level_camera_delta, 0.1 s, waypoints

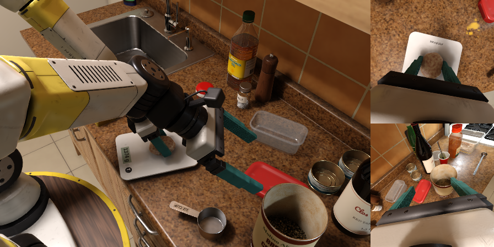R 125 485 376, 76 65 -4, -6 0 -100, 110. L -63 700 605, 36 93 9, 24 0 -97, 59. Camera 734, 0 71 70, 100 0 0

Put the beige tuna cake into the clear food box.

R500501500 L520490500500500499499
